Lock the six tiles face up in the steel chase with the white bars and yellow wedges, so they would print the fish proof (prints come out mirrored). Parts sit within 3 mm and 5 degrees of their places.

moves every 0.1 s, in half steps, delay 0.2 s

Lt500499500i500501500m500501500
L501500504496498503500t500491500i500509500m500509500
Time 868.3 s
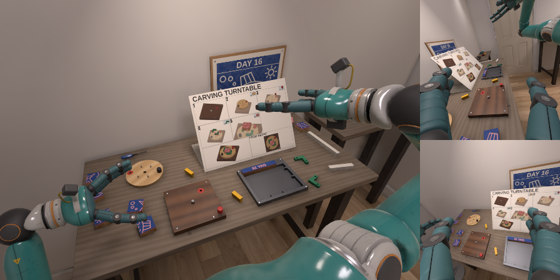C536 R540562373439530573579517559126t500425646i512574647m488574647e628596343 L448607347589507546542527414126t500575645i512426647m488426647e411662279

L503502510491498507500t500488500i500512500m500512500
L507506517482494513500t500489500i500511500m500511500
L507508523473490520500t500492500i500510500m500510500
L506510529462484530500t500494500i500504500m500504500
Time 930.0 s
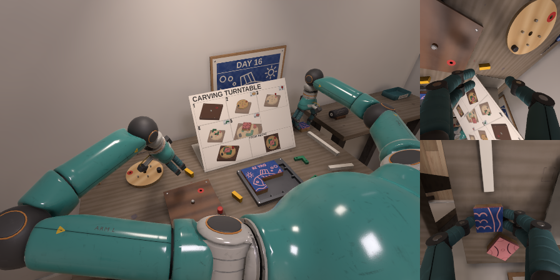C536 R606656489500600500407500463046t500466645i512529646m488529646e638607423 L462629397511587548427474563053t500536646i512466647m488466647e422581302

R500484500t500516496i500487497m500487497
R501474494504498499500t500513497i500489498m500489498
R502468486508494501500t500510498i500491499m500491499
R501462467515488506500t500509498i500492499m500492499
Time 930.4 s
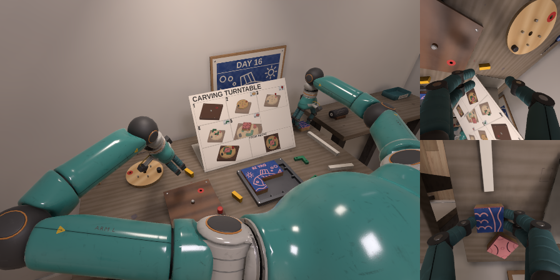C536 R606655489500600500407500463042t500469645i512529646m488529646e638606424 L462629397511587548427474563053t500536646i512466647m488466647e422581302

R500458447524480509500t500507499i500493499m500493499
R498464430530472510500t500506499i500495499m500495499
R494472418532468511500t500505499i500496499m500496499
R486478405532462513500t500504499
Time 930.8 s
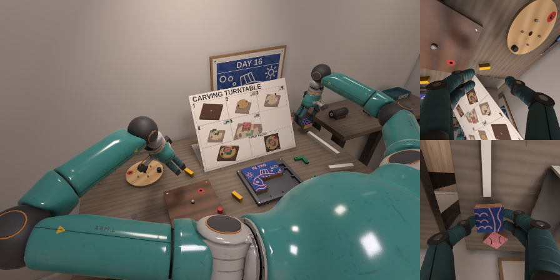C536 R606647483496599512411502455043t500468645i512529647m488529647e651604418 L462629397511587548427474563053t500536646i512466647m488466647e422581302

R476482392531456516500i500497499m500497499
R461486386524452515500i500496499m500496499
R451488386516448512500t500507499i500495499m500495499
R442490391507448509500t500509499i500493499m500493499
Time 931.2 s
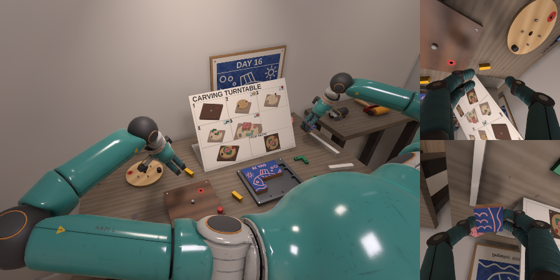C536 R602641464481593533426509433044t500467645i512529647m488529647e672594401 L462629397511587548427474563053t500536646i512466647m488466647e422581302

R435494398499450506500t500509498
R427498404494450499500
R424498408493450491500t500507499i500495499m500495499
R422500410491450481500t500505499i500496499m500496499e434604599
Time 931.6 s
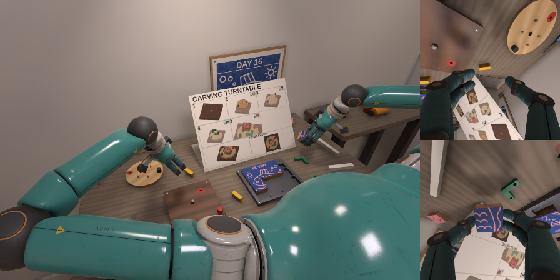C536 R589639440464589529456511411043t500468646i512529647m488529647e677581391 L461629397511587548427474563053t500536646i512466647m488466647e422581302

R418504409490452473500t500504499i500497499m500497499e386590618
R416506411491454467500t500503499e349562617 Le502494500
R418508411494454460500t500504499
R425508416499458464500t500507499i500495499m500495499e323500576
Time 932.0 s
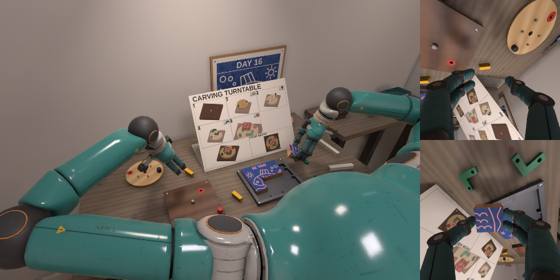C536 R572639420468594510491507401044t500468646i512529647m488529647e663601410 L462629397510587548427474563053t500536646i512466647m488466647e422581302

R434516425499462468500t500511498i500492499m500492499e354468550
R449518439499470476500t500512497e385462527
R463516455500478484500t500510498e413478513
R478514471499486492500t500508499i500494499m500494499e448482504
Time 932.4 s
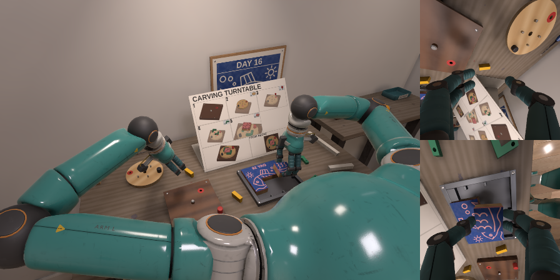C536 R556642401493600500524502403044t500468645i512529646m488529646e627602427 L461629397510587548427474563053t500536646i512466647m488466647e422580302

R488512486499494496500t500505499i500495499m500495499e480484503
R495508495t500504499i500496499m500496499e494490501
Rt500503499i500497499m500497499
hold
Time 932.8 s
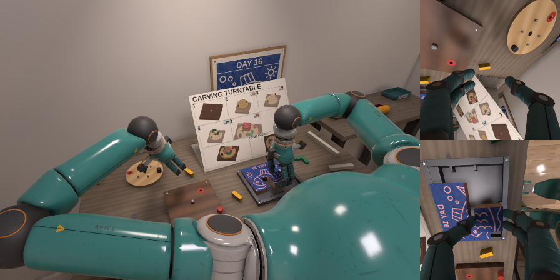C536 R550645394501600500535499406044t500468646i512529647m488529647e614597429 L462629397511587548427474563053t500536646i512466647m488466647e422580302

Rt500505499
Rt500509499i500494499m500494499
R498504502t500511498i500492499m500492499
R497512507498500502500
R495522507496502503500t500509498i500493498m500493498
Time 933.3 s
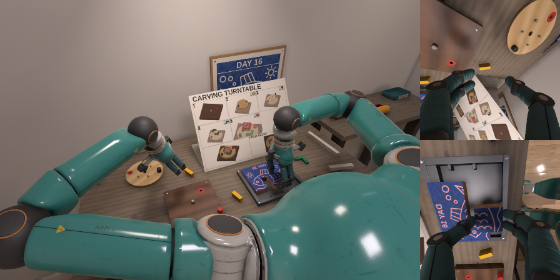C536 R550646394501600500535499406044t500468645i512529646m488529646e614597429 L462629397511587548427474563053t500536646i512466647m488466647e422580302

R495530505t500506499i500495499m500495499
R496528501t500505499i500496499m500496499
R497522496500500502500t500504499i500497499m500497499
R497514494t500504499
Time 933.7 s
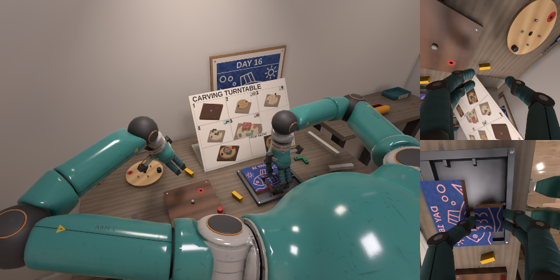C536 R549651395500600498534498406044t500468646i512529647m488529647e615600429 L462629397511587548427474563053t500536646i512466647m488466647e422580302

R498508498
R500504500t500507499i500495499m500495499
R500502500t500510498i500493499m500493499
Rt500511498i500492499m500492499
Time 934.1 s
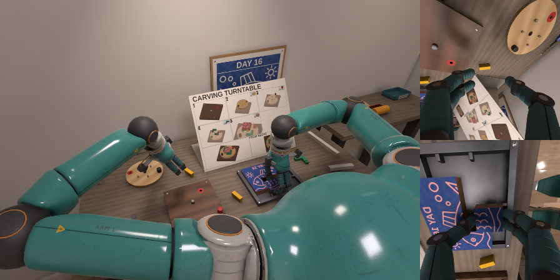C536 R549654394500600498534499406044t500467645i512529646m488529646e615602428 L462629397511587548427474563053t500536646i512466647m488466647e422580302

Rt500510498i500493499m500493499
Rt500508499i500494499m500494499
Rt500504499i500497499m500497499
Rt500499500i500500499m500500499
Rt500498500i500502500m500502500
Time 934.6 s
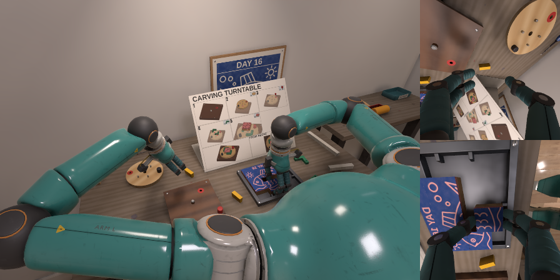C536 R549654394500600498534499406044t500468646i512529647m488529647e615603428 L462629397511587548427474563053t500536646i512466647m488466647e422580302

Rt500497500i500503500m500503500
Ri500503500m500503500
Ri500503500m500503500
Ri500503500m500503500
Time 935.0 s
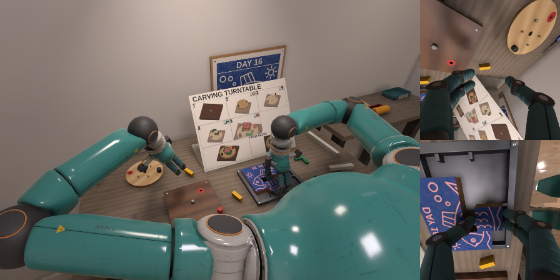C536 R549654394500600498534499406049t500465646i512532646m488531646e615603428 L462629397511587548427474563053t500536646i512466647m488466647e422580302

hold
R500500502
hold
R500498500504500501500
R500496498511500504500
R500494498521500507500
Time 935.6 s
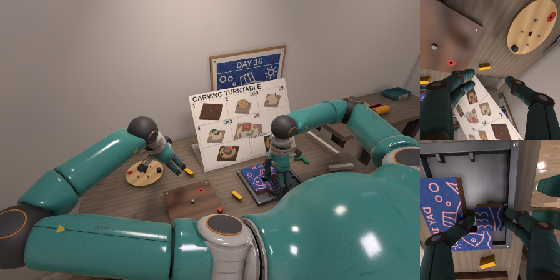C536 R549654394500600498534499406053t500464646i512534646m488534646e615603428 L462629397511587548427474563053t500536646i512466647m488466647e422580302

R502492498528502510500
R500494502526502510500
R497498508517500506500
R492500517508500503500
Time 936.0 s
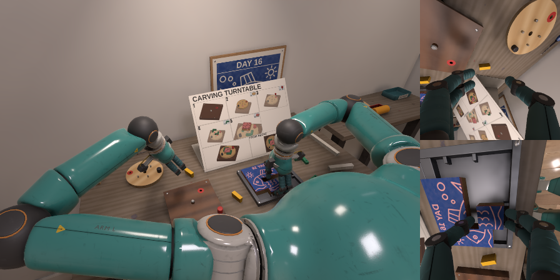C536 R549653394494599512533514407053t500464646i512534646m488534646e613601429 L462629397511587548427474563053t500536646i512466647m488466647e422580302

R491500524504500501500
R493502521
R494502515
R497500507
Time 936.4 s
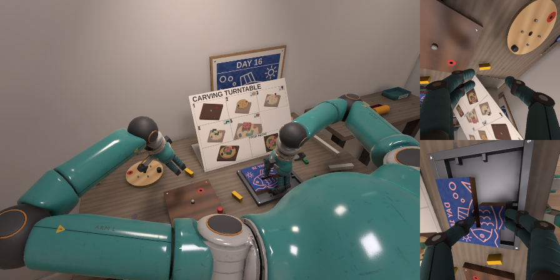C536 R547652398491597521533523408053t500464646i512534646m488534646e612600429 L462629397511587548427474563053t500536646i512466647m488466647e422580302

R500498498
R501492496
R501488496
R502484498
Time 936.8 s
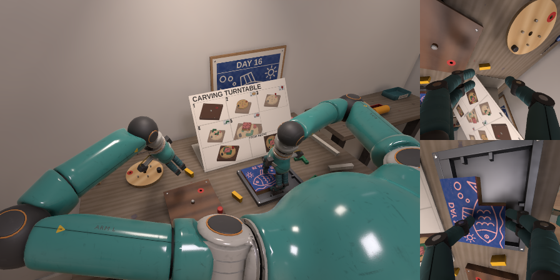C536 R547652399492597521533523408053t500464646i512535646m488535646e613600429 L462629397511587548427474563053t500536646i512466647m488466647e422580302

R502484498
R500488498
hold
hold
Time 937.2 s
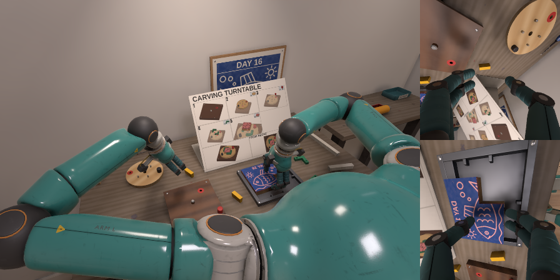C536 R547649399491597521533523408053t500464646i512535646m488535646e613598429 L462629397511587548427474563053t500536646i512466647m488466647e422580302

R500498500
R502490500497498505500
R502480500491498509500
R504466501484498516500
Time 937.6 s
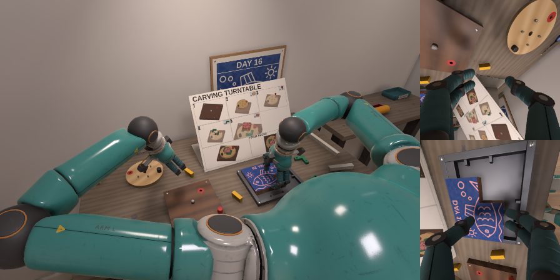C536 R547648399491597521533523408053t500464646i512535646m488535646e612598429 L462629397511587548427474563053t500536646i512466647m488466647e422580302

R502454502477496524500e575486489
R502450502474496526500
R502452502474496526500
R502462502479496521500
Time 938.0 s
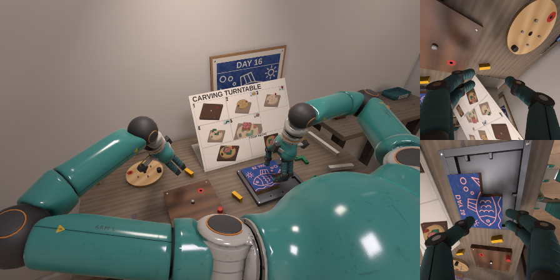C536 R547640399477597508532515407053t500464646i512535646m488535646e623596428 L462629397511587548427474563053t500536646i512466647m488466647e422580302

R500474500484498516500
R500486500491498509500
hold
hold
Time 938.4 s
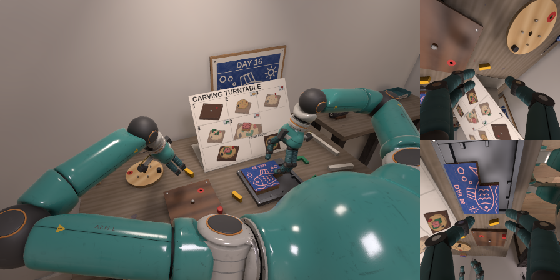C536 R547632399463593494532507406053t500464646i512535646m488535646e637596424 L462629397511587548427474563053t500536646i512466647m488466647e422580302

hold
B500502496
B500509483
B500517465
B501524449
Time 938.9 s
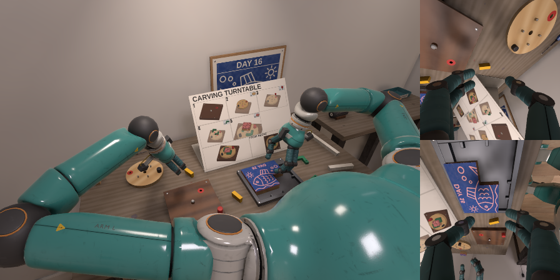C536 R548632399462592494532506405053t500464646i512535646m488535646e638596424 L462629398511587548428474564053t500536646i512466647m488466647e422580302

B501528440
B501529438
B501527442
B501522453
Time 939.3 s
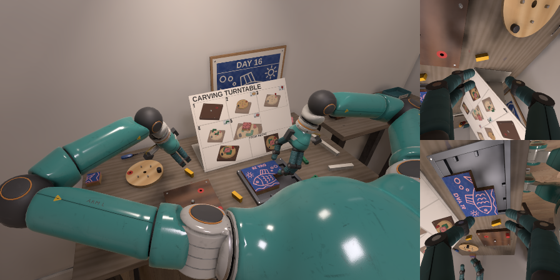C536 R552632397462593500517506402053t500464646i512535646m488535646e644596409 L467629409518587546438474574053t500536646i512466647m488466647e414580319

B501515469
B500506487
hold
hold
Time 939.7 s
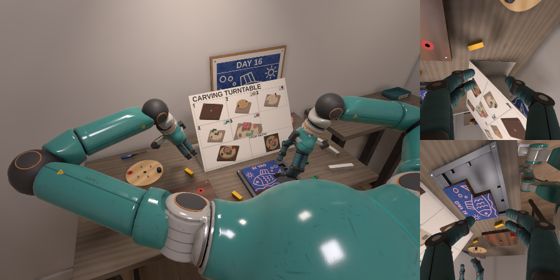C536 R555632395462593504505507400053t500464646i512535646m488535646e649596394 L472629418524587543448474581053t500536646i512466647m488466647e408580337

hold
hold
hold
hold
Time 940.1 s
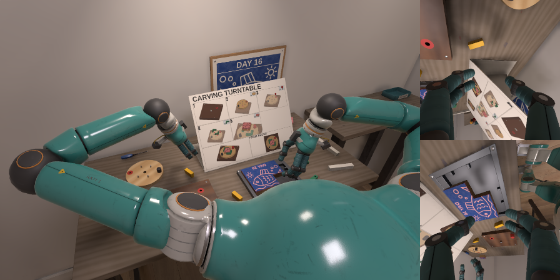C536 R556632395462593504505506400053t500464646i512535646m488535646e649596394 L473629418524587543448474581053t500536646i512466647m488466647e408580337

hold
R510498503502494500500t500492500i500508500m500508500 L488500500498496498500t500508500i500492500m500492500
R524498509506486497500t500483500i500517500m500517500 L473498498497490496500t500516500i500483500m500483500
R540496514513474492500t500476500i500524500m500524500 L453496497497482496500t500519500i500481500m500481500
R557496520519464489500t500480500i500520500m500520500 L432494494495472497500
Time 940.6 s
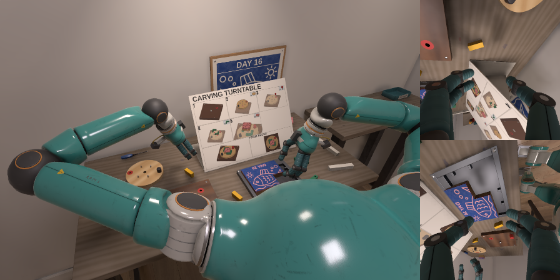C536 R557632396462593504508508401062t500460646i512539647m488539647e650596393 L471629418524587543446475581062t500540646i512462647m488462647e408580337

R579496527523452489500 L410496493495462497500
R593498531526442486500 L394498491497456496500
R602504534532436485500 L383500491500452498500
R604510535532432485500 L377502490500450500500
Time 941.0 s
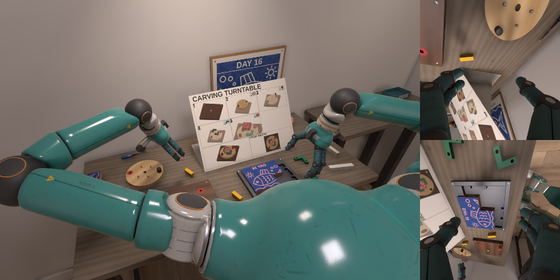C536 R572631401468594508538520410106t500437646i512561647m488561647e659594385 L455628416516588545428479566093t500556646i512446647m488446647e407576327

R604516537530432482500e551460408 L377508490500448500500
R603520538525432478500 L379514491498448498500
R598526536516434473500 L378520492489450496500
R592530535506438469500 L378522494483450492500
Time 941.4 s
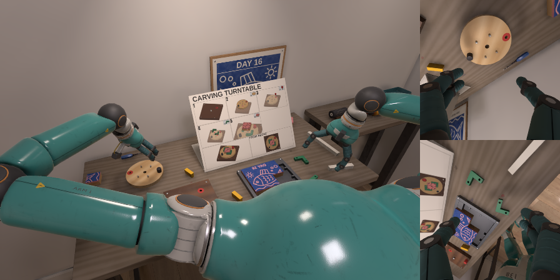C536 R595634409475596515578529445108t500437646i512562647m488562647e673588366 L428629414499588548409480535094t500556646i512446647m488445647e409570315

R580534533495444468500 L380528497472450488500
R565536527488452471500 L385532499463454485500
R545532520487464478500 L397536499461458483500
R532526513490476485500 L413536499463464483500
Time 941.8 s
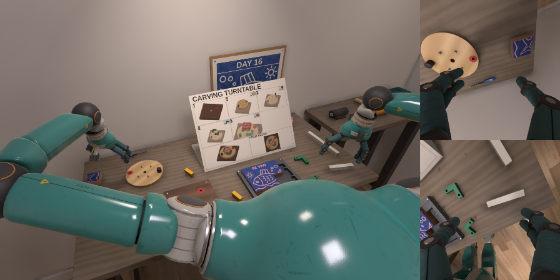C536 R614640415491599508598510485108t500437646i512562647m488562647e675586360 L401634412491595531400490501094t500556646i512446647m488445647e409571317

R517518508495486491500 L435532497470474486500e501546579
R508514503497494494500 L455526498476482491500
L476518501485490496500
L488516500492494499500
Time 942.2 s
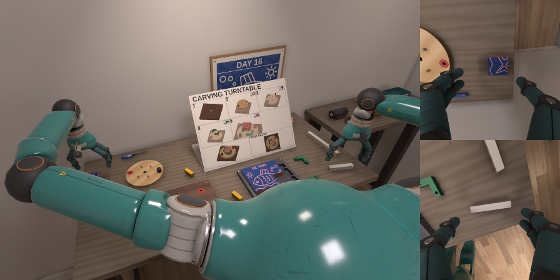C536 R621646418500600500600500501108t500437646i512562647m488562647e674591365 L384642410499600505402500479094t500556646i512446647m488445647e407583334

L496508501498498500500
L500502500
hold
hold
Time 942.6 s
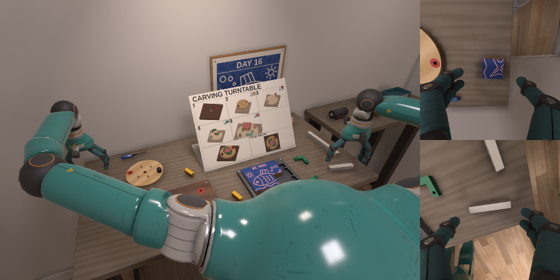C536 R621646418501600500600499501108t500437646i512562647m488562647e673592366 L382645410500600500403500475094t500556646i512446647m488445647e408586340

L497512496t500494500i500503500m500504500
L495526495t500486500i500511500m500511500
L495534493500498500500m500512500
L495536495i500511500m500512500
L497532496i500511500m500512500
